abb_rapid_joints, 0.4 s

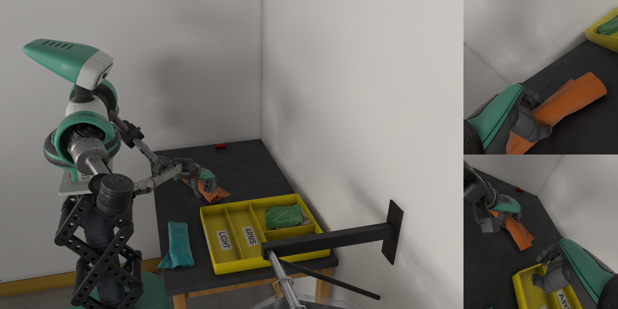R joints 64 74 -81 126 65 -38 13, 411 -156 131, 6 8 -100, 71 70 10, 26, tips 15 26 124, 21 68 125, 4 67 125, -13 68 122, -28 69 109. L joints 27 27 -71 111 -27 -92 87, 429 65 35, 36 13 -92, -88 -29 -38, 43, tips 15 -16 125, 21 -73 126, 4 -73 126, -12 -71 122, -27 -68 109. Torso joints 345. Base. Camera 246 -1619 1069, 17 87 -47, 98 -20 -3
T_ROB_R: MoveAbsJ [64.0,73.8,-81.0,125.8,64.8,-38.0,12.9], vmax, fine, tool0;
T_ROB_R: g_MoveTo 26.0;
T_ROB_R: Set_thumb [15.3,26.2,124.3];
T_ROB_R: Set_index [21.0,67.6,125.3];
T_ROB_R: Set_middle [4.0,66.8,125.3];
T_ROB_R: Set_ring [-13.0,67.7,121.7];
T_ROB_R: Set_little [-27.9,69.3,109.1];
T_ROB_L: MoveAbsJ [27.1,27.4,-71.0,110.9,-27.1,-91.8,87.3], vmax, fine, tool0;
T_ROB_L: g_MoveTo 42.6;
T_ROB_L: Set_thumb [15.2,-15.7,124.6];
T_ROB_L: Set_index [20.8,-73.5,125.7];
T_ROB_L: Set_middle [3.7,-73.2,125.6];
T_ROB_L: Set_ring [-12.4,-71.4,121.5];
T_ROB_L: Set_little [-27.2,-68.2,109.2];
Set_torso [344.8];
Set_base [0.0,0.0,0.0];

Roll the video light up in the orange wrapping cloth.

T_ROB_R: MoveAbsJ [64.0,73.8,-81.0,125.8,64.9,-38.0,12.8], vmax, fine, tool0;
T_ROB_R: g_MoveTo 25.9;
T_ROB_R: Set_thumb [14.8,25.5,124.8];
T_ROB_R: Set_index [21.0,67.6,124.9];
T_ROB_R: Set_middle [4.1,67.4,125.9];
T_ROB_R: Set_ring [-12.9,67.8,121.7];
T_ROB_R: Set_little [-27.8,69.4,109.1];
T_ROB_L: MoveAbsJ [28.8,27.8,-63.5,111.6,-10.0,-90.3,78.7], vmax, fine, tool0;
T_ROB_L: g_MoveTo 27.3;
T_ROB_L: Set_thumb [15.2,-26.9,123.6];
T_ROB_L: Set_index [20.7,-67.3,124.6];
T_ROB_L: Set_middle [3.8,-69.8,125.1];
T_ROB_L: Set_ring [-12.5,-70.3,121.6];
T_ROB_L: Set_little [-27.2,-68.3,109.2];
Set_base [0.0,0.1,0.0];
